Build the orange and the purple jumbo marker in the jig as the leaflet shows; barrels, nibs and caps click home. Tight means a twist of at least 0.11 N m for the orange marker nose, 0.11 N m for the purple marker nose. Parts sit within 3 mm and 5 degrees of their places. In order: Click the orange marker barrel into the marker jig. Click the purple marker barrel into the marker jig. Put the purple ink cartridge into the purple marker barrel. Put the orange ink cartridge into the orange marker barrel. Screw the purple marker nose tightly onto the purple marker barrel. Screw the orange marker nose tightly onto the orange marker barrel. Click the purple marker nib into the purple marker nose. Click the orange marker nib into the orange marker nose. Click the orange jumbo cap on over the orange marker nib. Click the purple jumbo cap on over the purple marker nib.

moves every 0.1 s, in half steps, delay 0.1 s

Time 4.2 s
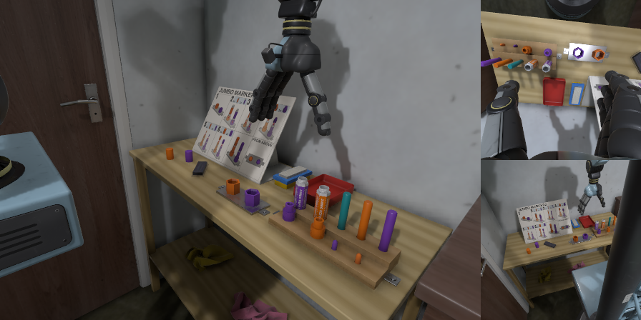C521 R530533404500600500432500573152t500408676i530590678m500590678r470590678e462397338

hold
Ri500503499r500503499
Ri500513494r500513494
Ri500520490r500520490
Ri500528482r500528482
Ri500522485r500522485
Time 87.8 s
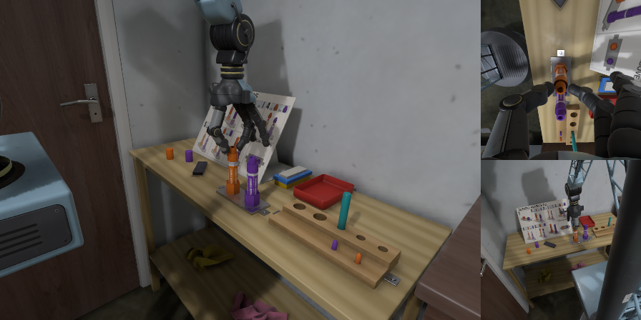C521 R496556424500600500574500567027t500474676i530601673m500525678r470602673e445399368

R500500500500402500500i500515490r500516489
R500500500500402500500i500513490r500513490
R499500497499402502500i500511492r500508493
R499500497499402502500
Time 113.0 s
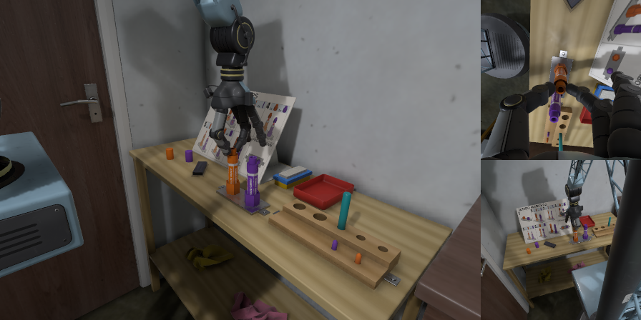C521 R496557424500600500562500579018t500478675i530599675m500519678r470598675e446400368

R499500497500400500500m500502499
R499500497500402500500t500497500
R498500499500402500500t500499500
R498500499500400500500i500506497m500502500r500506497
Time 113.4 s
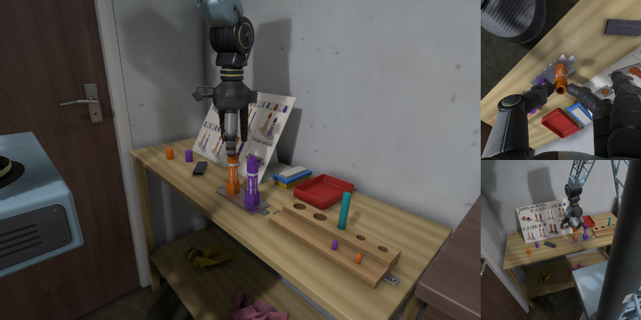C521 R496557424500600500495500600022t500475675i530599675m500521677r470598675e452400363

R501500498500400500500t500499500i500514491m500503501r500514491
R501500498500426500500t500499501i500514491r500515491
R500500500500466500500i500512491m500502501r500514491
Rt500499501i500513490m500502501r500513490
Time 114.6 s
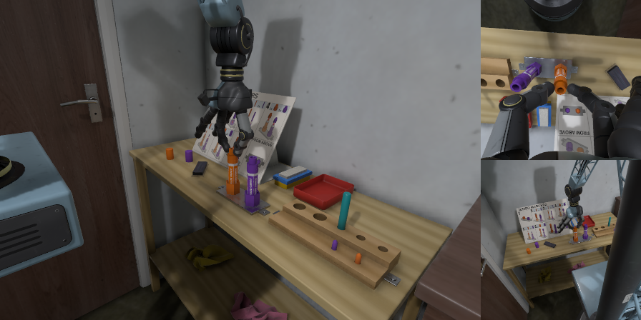C521 R496557424500600500435500576020t500477676i530624657m500521678r470620661e457400359

R500500500500528500500t500522490i500494505m500466483r500501500
R500500500500532500500t500535481i500493506m500451468r500497502
R500500500500536500500t500535481i500492506m500451467r500494504
R500500500500538500500t500535481i500492506m500451467r500492506
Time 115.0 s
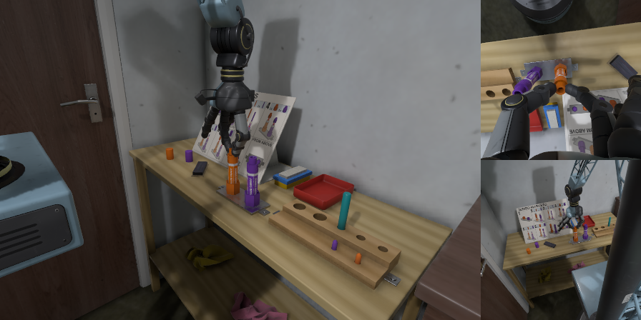C521 R496558424500600500451500587014t500480675i530620661m500517677r470618662e455400361

R500500500500538500500i500492506r500492505
R500502500500538500500i500492505r500492505
R500502500498538499500i500492505r500492505
R500502500498538499500i500492505r500492505
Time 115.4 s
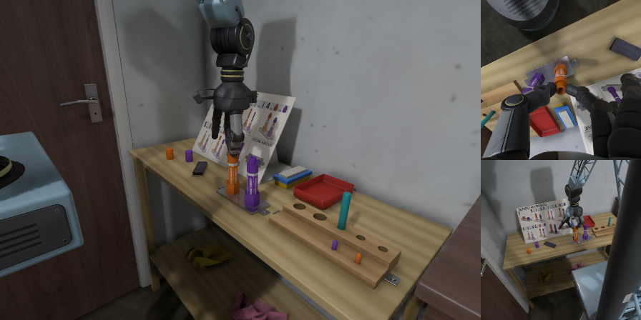C521 R496558424500600501477499597013t500481675i530611667m500517677r470609669e454400362

R500502500500538500500i500492505r500492505
R501502498500538500500i500492505
R501502498500538500500i500492504r500496502
R500502500499538502500
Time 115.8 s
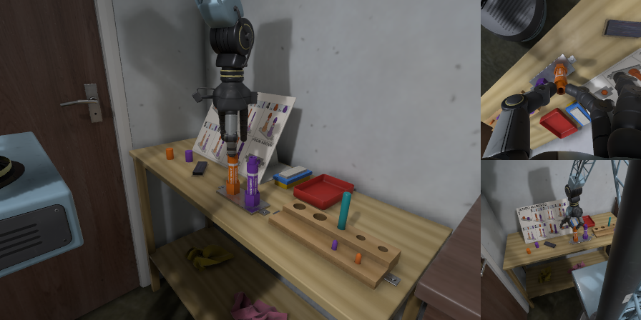C521 R496558424500600501505499600013t500481675i530602673m500517677r470600674e451400364

R500502500497536501500
R500502500498538499500i500497501r500499500
R500502500500538500500
R501502498500538500500r500498501
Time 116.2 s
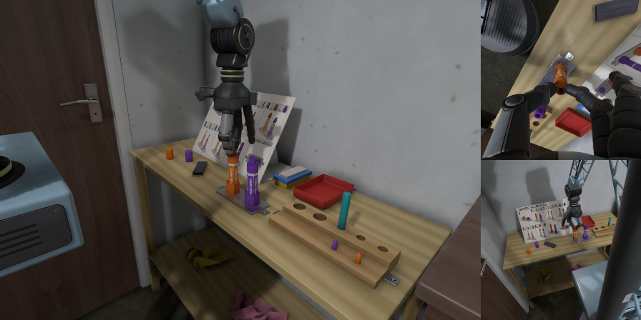C521 R496558425500600500532500595013t500481675i530596676m500517677r470598675e449400366

R501502498499538502500t500531484m500453471r500497501
R500502500500536500500t500532483m500452470
R500502500498528499500t500533482m500450467
R501502498498518499500m500451467
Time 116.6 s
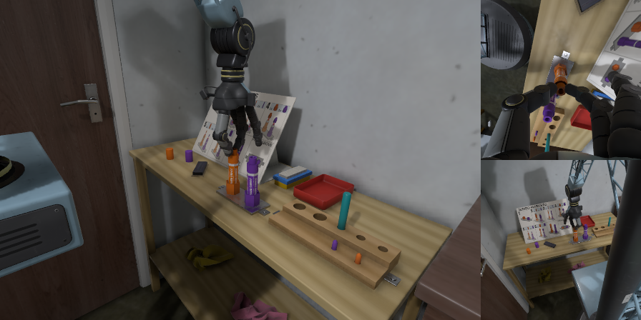C521 R496558425500600501556499583012t500481674i530594676m500516677r470595676e448400368

R501502498499512502500
R500500500500498500500
hold
hold
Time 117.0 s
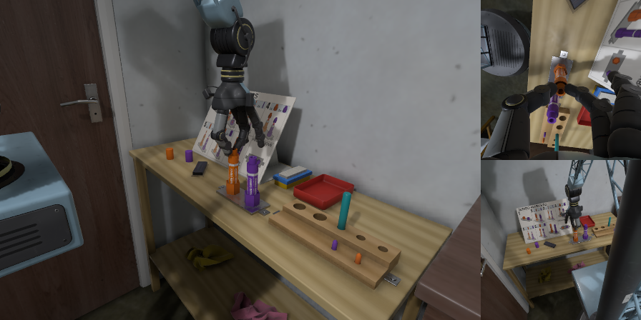C521 R496558425500600500563500578012t500481674i530594676m500516677r470594677e447400368

hold
hold
R501500498500508500500t500530484i500498501m500455472r500498501
R501500498500516500500t500525488i500493503m500462478r500493503
R501500498500518500500t500520491i500492503m500469484r500492503
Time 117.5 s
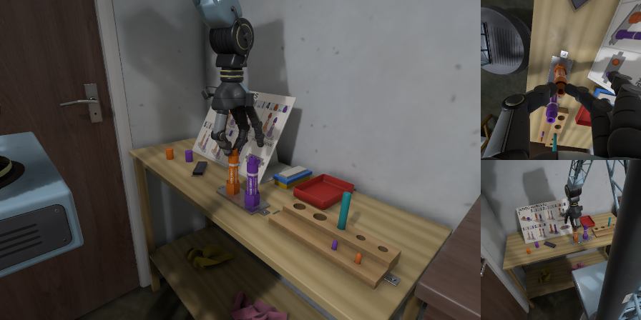C521 R496558425501600500563499578012t500481674i530594676m500516677r470594677e447400368

R501500498500514500500i500497501r500497501
R500500500499508502500t500524489i500502499m500464480r500502499
Rt500527487i500505498m500459476r500505498
Rt500530484i500505498m500455471r500505498
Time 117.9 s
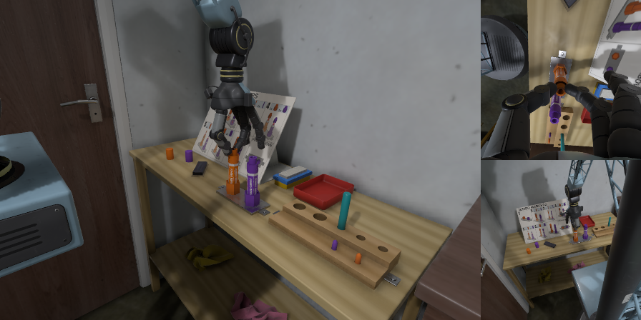C521 R496558425501600500570499572012t500481674i530589679m500517677r470588679e446400369

Rt500533482m500451467
R501500498t500526487m500461477
Rt500509497i500499500m500485495r500499500
R503500499t500499500i500498501m500500501r500498501
Rm500501500
R500498500t500499500
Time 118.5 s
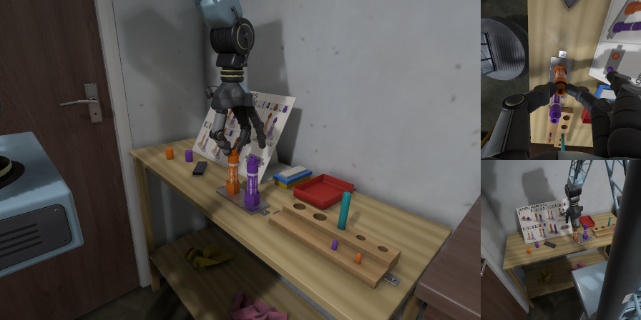C521 R496558425500600500570500572014t500480675i530592677m500517677r470592677e446400369

R498496499m500500499
R498490499t500498500i500502499m500502500r500502499
R500474500t500494500i500513494m500505500r500513494
R504462498500498500500i500517491m500506500r500517491
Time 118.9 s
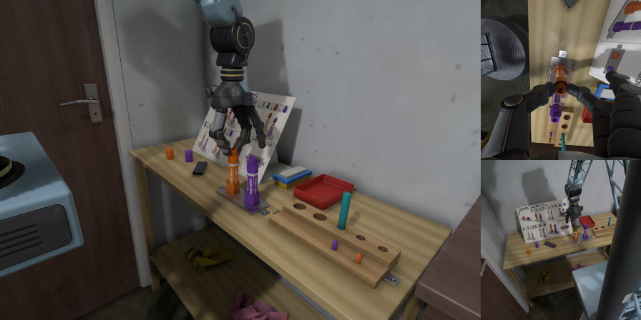C521 R496557425500600500570500571018t500479675i530591678m500520678r470591678e446400368

R517460480500490500500i500517491r500521488
R534470460500478500500t500498501i500516490r500516490
R554484434500460500500t500499501i500515490r500514490
R567492419500446500500i500513490r500511491
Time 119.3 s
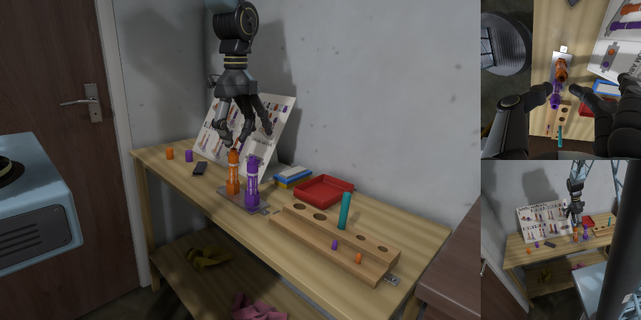C521 R499550421500600500565500576029t500473675i530610668m500526678r470612667e444397362

R570498414500438500500i500509493r500509493
R566500418500434500500
R563502423498432499500i500503498
R560502427498432499500
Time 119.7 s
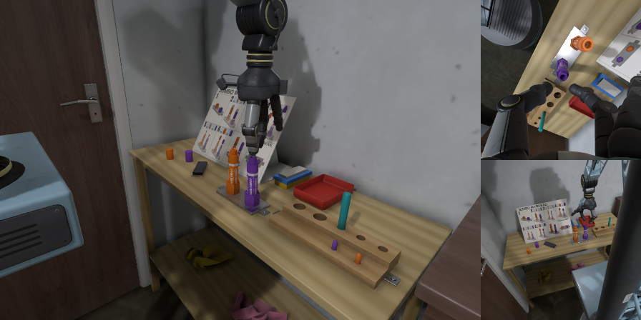C521 R513549404500600501527499596030t500472676i530624658m500526678r470625657e451396353

R558502427498432499500
R558502427498432499500i500501499
R558504430500430500500
R560510431500428500500
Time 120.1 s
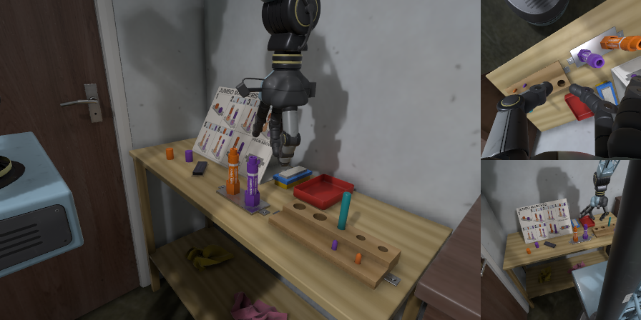C521 R526549389500600500477500597030t500472676i530623658m500526678r470625657e458397345

R561518427498428499500i500502498
R560526424498428499500
R562542425498426499500
R561562427500424500500
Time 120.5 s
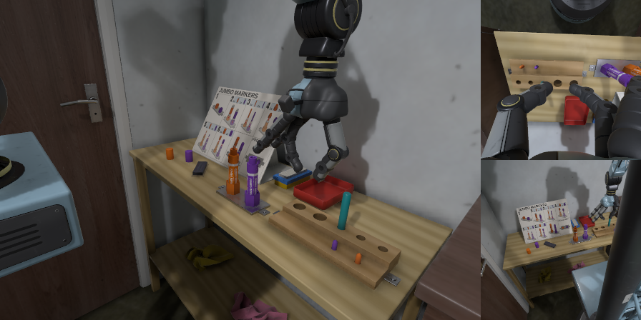C521 R539552374499600500431499573030t500473676i530623659m500526678r470625657e468400337

R550580441501432498500
R534590455501442498500
R517580475499458497500
R508560491498474499500
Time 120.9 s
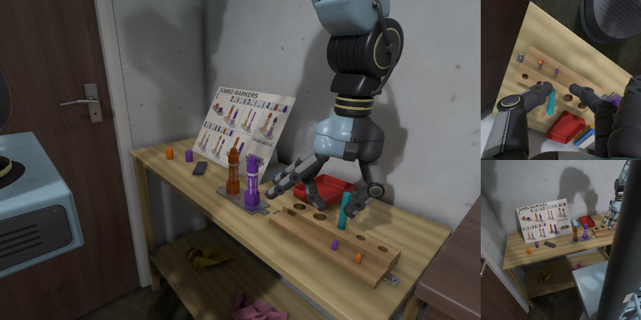C521 R549568361499600501405499531030t500472676i530623659m500526678r470625657e484409329

R502530501499488497500
R499510502
hold
hold
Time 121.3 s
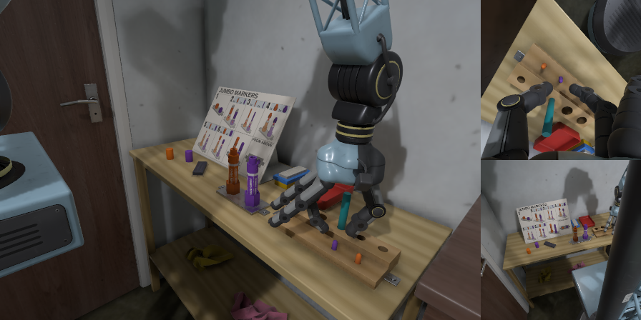C521 R550576360500600500402500519030t500473676i530623659m500526678r470625657e490413328

hold
hold
R498514499t500502500i500502498
R498530496t500504500m500496501
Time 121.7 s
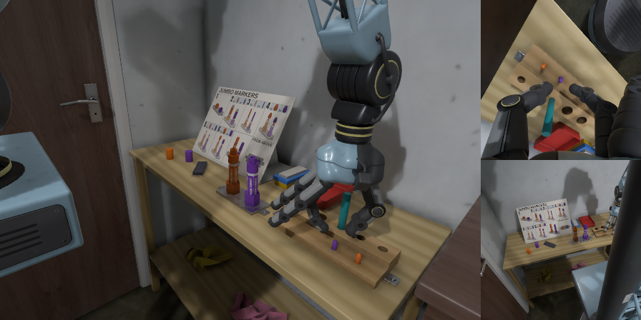C521 R550576360500600500402500520030t500473676i530623659m500526678r470625657e490413328

R499540497
R499536497m500496500
R498520499t500507498i500501499m500491497r500499501
R500506500t500501500i500504496m500499500r500500499
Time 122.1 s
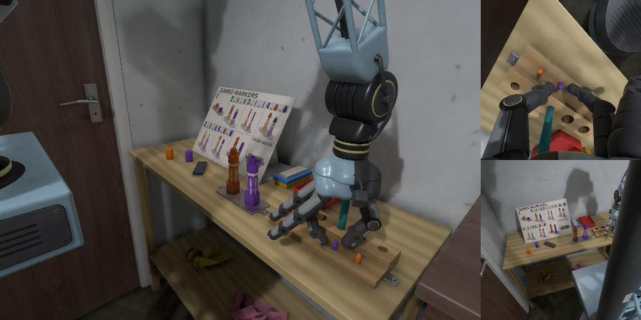C521 R550584360500600500402500520023t500476676i530622660m500522678r470625657e494417329

R500500500i500504496
hold
Rt500498500r500505496
Rr500505496
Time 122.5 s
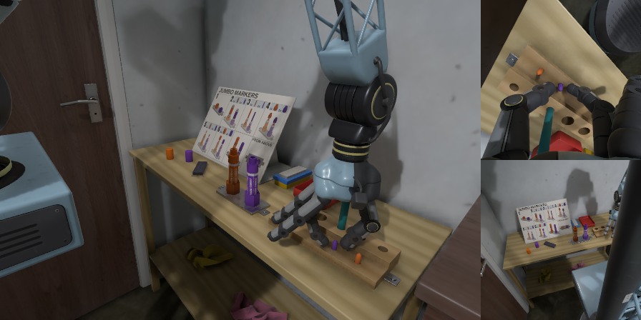C521 R550584360500600500402500520020t500478676i530622660m500521678r470620661e494417330

Rt500504500i500503497m500496500r500504496
Rm500494500
hold
Rt500505500m500494500
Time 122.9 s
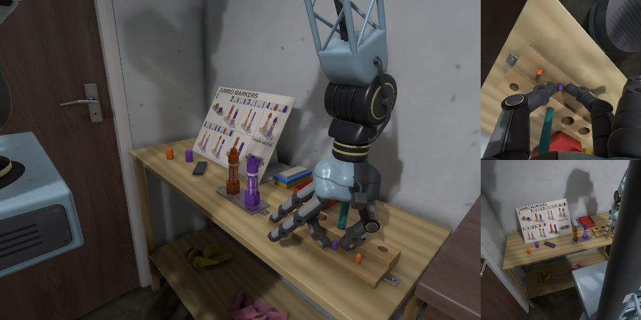C521 R550584360500600500402500520014t500480676i530621660m500518678r470624657e494417330

Rt500505500m500494500
Rt500505500m500494500
Rt500502500m500498499
Rt500504498i500503497m500491496r500498502
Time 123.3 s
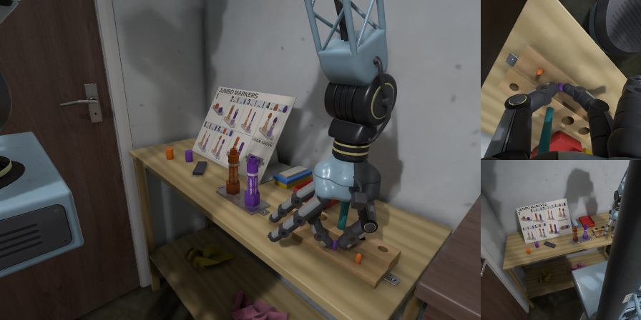C521 R550584360500600500402500520006t500484676i530621661m500513679r470624657e494417330

Rt500509496i500499501m500484492r500495505
Rt500514493i500495504m500478489r500493506
R500490500i500493506m500479490r500492506e492494505
R500474500i500492506r500492506
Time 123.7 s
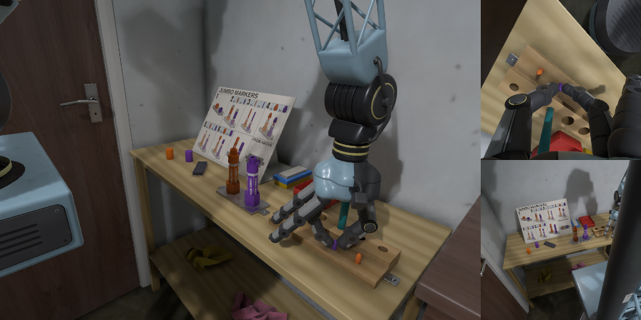C521 R550584360500600500402500520003t500485675i530617663m500511677r470619662e494417330

R492450509i500493505r500492506
R481426524i500495503r500492505
R466410540r500492505
R457402551i500501499r500492505
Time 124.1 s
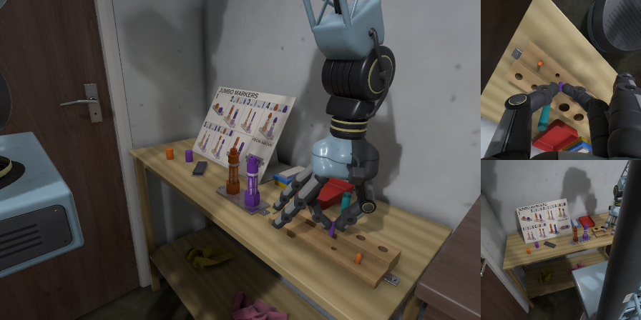C521 R547572363500600500402500520003t500485675i530606672m500511677r470609669e487412330

R452402560r500492505
R448406562r500492505
R443418568
R437438577501500503500
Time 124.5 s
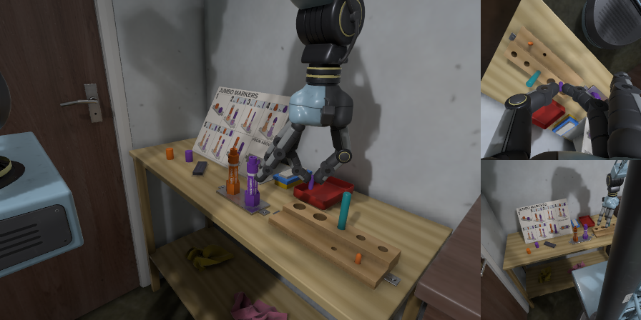C521 R537552375501600500402501520003t500485675i530603673m500511677r470600674e470401332

R431462587
R425484593
R423496593
R424500592
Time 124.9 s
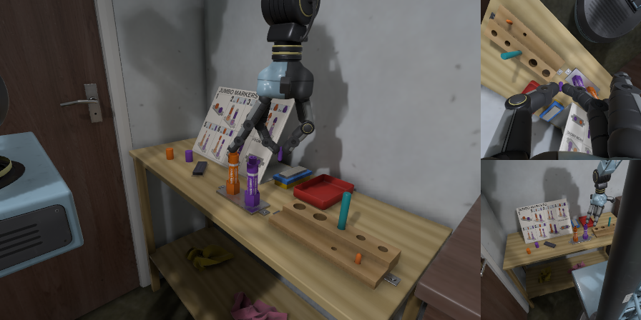C521 R522545393500600500402500520003t500485675i530603673m500511677r470599675e460396336

R435504580
R452508557
R471510532
R490506513
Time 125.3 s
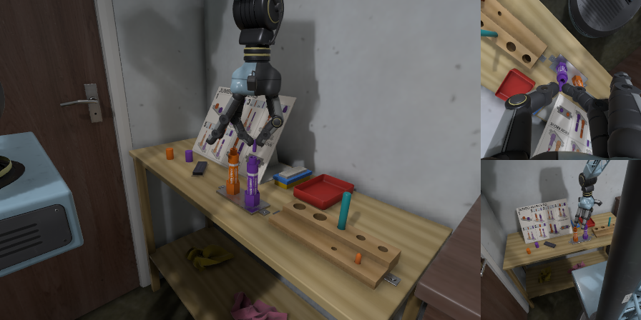C521 R510546408500600500402500520003t500485675i530603673m500511677r470599675e457396343

hold
hold
hold
hold
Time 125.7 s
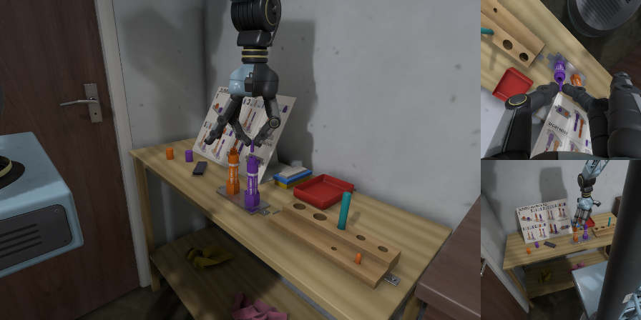C521 R509547408500600500402500520003t500485675i530603673m500511677r470599675e457396344

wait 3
R500502500
hold
R500500500
hold
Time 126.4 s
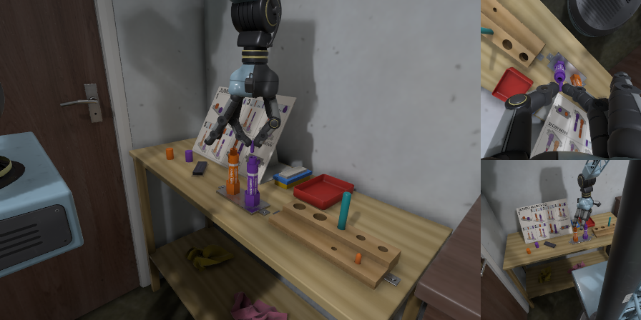C521 R509547408500600500402500520003t500485675i530603673m500511677r470599675e457396344

hold
R499502497499500497500t500519491m500470484
R499506497500500496500t500521490m500467482
R498506496501500494500t500522489
R500506496500500496500
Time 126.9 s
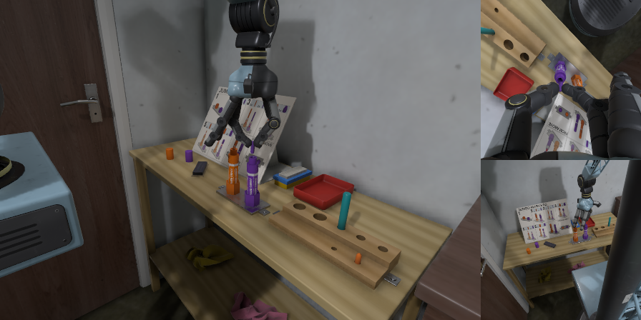C521 R509547408502600500402502520002t500485675i530603673m500511677r470599675e457396344

R500506496500500496500
R499508497
R498510499
R499512502
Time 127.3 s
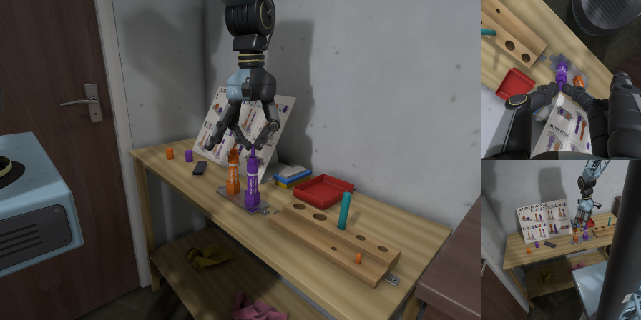C521 R509549407504600501402504520002t500485675i530603673m500511677r470599675e456396344

R500514500
R500514500
R500514500
R500514500
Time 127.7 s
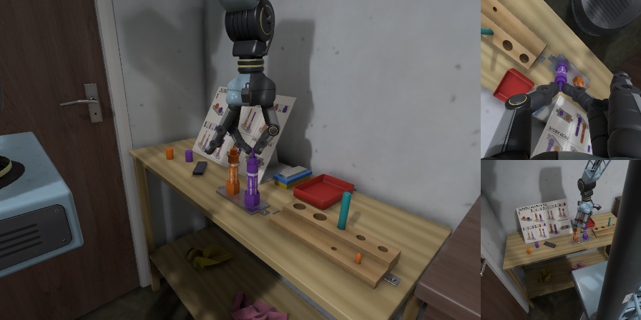C521 R509552408504600501402504520002t500485675i530603673m500511677r470599675e458397346

R500512500
R500510500
R500510500
R500512500
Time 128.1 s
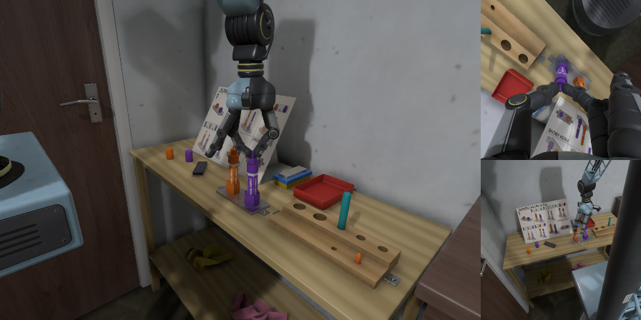C521 R509554408505600501402504520002t500485675i530603673m500511677r470599675e459398347

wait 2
R499506497
R499502497
R499500497
R498498499
R498498499
hold
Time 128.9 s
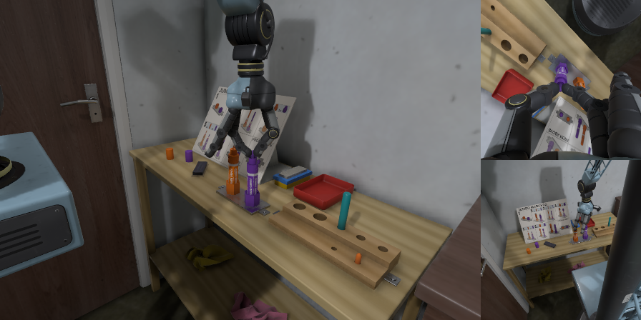C521 R509553408504600501402504520002t500485675i530603673m500511677r470599675e459398346

hold
Rt500511495i500503499m500483492
R498498499t500499500i500501500m500499500
Rm500501500
R501496498
R501494498t500500499m500501499
